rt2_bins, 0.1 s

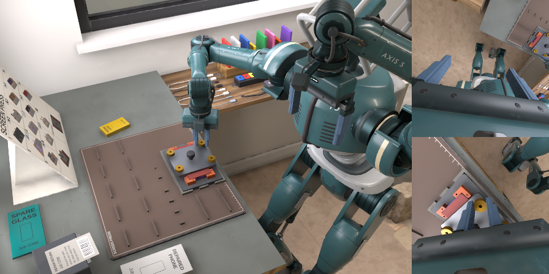R 329 -275 64, -1 0 -100, -76 65 0, 24. L 347 176 436, 0 0 -100, 0 -100 0, 110. Base. Camera 879 600 936, -42 -65 -64, -83 55 -2

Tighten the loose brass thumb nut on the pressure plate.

0 128 128 128 128 128 84 207 128 128 128 128 128 128 0 128 128 128
